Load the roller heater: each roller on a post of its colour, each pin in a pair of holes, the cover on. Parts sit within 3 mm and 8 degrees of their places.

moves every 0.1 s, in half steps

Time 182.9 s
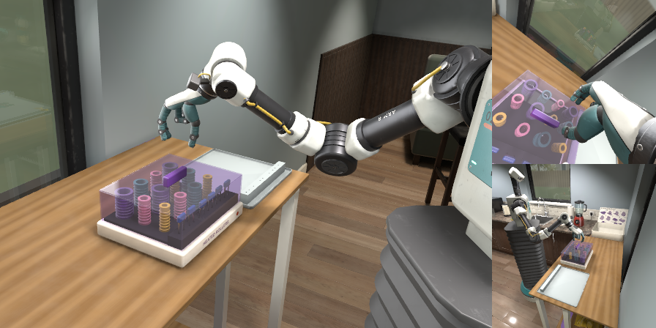C524 R464592504496600501411496546058t514510624i523584626m506584626r490540565l478539559e556588491

R507466535
R505478519
R503488507
hold
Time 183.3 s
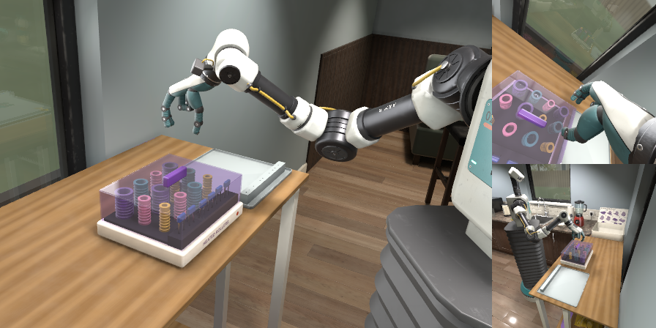C524 R465587510496600501411496546060t514509624i523584626m506585626r490540566l478539559e557583496

hold
hold
hold
hold
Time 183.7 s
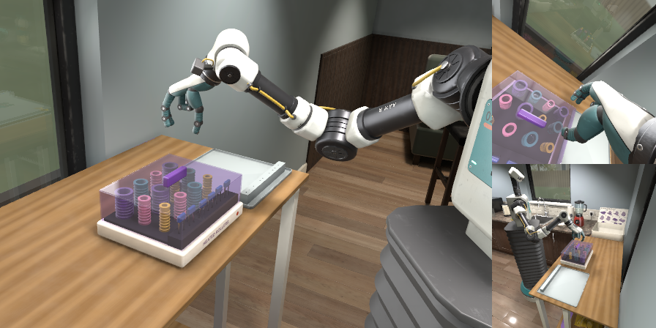C524 R465587510496600501411496546060t514509624i523584626m506585626r490540566l478539559e557583496

hold
hold
hold
hold
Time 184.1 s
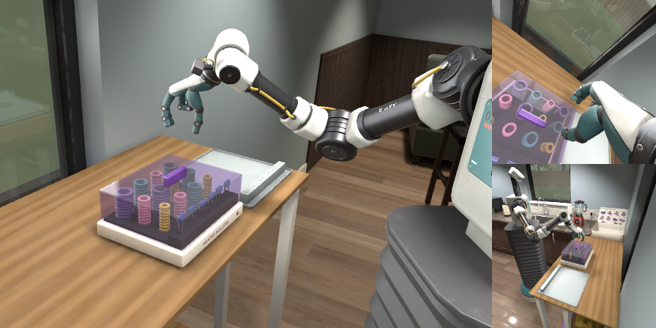C524 R465587510496600501411496546060t514509624i523584626m506585626r490540566l478539559e557583496

done
